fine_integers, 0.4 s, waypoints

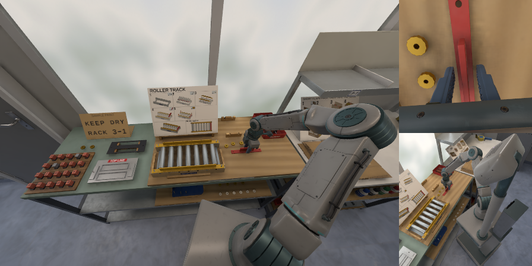R 551 40 45, -1 0 -100, -92 -39 0, 30. Base. Head 18 48. Camera -1 174 733, 64 21 -74, 31 -95 0
55142,4021,4521,26186,-17350,-112,3047,0,0,0,3141,8375

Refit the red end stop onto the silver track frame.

55182,3981,4274,26155,-17410,-121,47,-2,8,1,3137,8375
